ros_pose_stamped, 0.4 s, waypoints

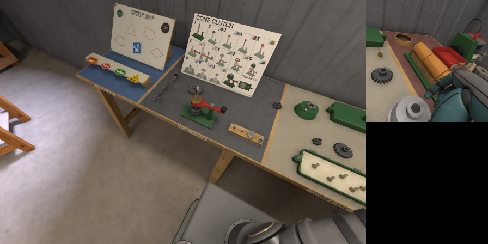R 426 -426 908, 31 23 -92, 57 -82 -1, 31, tips 13 9 104, 13 69 106, 5 37 62. Base. Camera 1 193 1459, 48 28 -83, 50 -87 0
pose: {position: {x: 0.4261, y: -0.4259, z: 0.9076}, orientation: {x: -0.936, y: -0.291, z: -0.187, w: 0.062}}
gripper: {position: 0.0311}
thumb: {thumb_x: 0.0127, thumb_y: 0.0092, thumb_z: 0.1043}
index: {index_x: 0.0129, index_y: 0.0692, index_z: 0.1056}
middle: {middle_x: 0.0054, middle_y: 0.0366, middle_z: 0.0624}
base: {forward: 0.0000, left: 0.0000, turn_left: 0.000}

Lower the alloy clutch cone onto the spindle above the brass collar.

pose: {position: {x: 0.4236, y: -0.4498, z: 0.8990}, orientation: {x: -0.943, y: -0.255, z: -0.208, w: 0.058}}
gripper: {position: 0.0317}
thumb: {thumb_x: 0.0124, thumb_y: 0.0089, thumb_z: 0.1044}
index: {index_x: 0.0129, index_y: 0.0694, index_z: 0.1056}
middle: {middle_x: 0.0054, middle_y: 0.0366, middle_z: 0.0627}
base: {forward: -0.0001, left: 0.0000, turn_left: 0.000}
